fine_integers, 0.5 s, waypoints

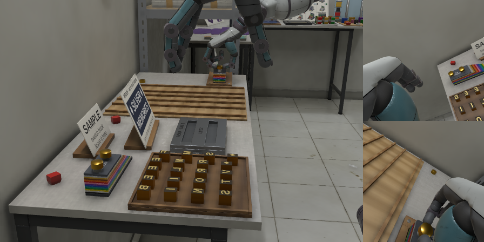R 634 -478 65, 1 2 -100, 100 -4 0, 8, tips 23 37 133, 26 76 135, 9 54 81. L 580 468 292, 0 0 -100, -98 -20 0, 119, tips 22 14 152, 30 -130 154, 6 -130 154. Base. Camera 545 1114 415, 14 -93 -34, -99 -15 0
63448,-47816,6518,-22570,-21731,-240,788,2299,3652,13296,2647,7603,13487,877,5358,8120,57988,46824,29164,24284,-19868,-4,11900,2156,1354,15194,2991,-12965,15358,581,-13018,15446,0,0,0

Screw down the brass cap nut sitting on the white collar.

63164,-47629,6570,-29201,-11582,-237,0,2493,4194,13085,2744,7121,13293,876,5460,7912,57992,46822,29132,24294,-19863,21,11900,2156,1352,15195,2991,-12965,15358,581,-13018,15446,11,-11,0
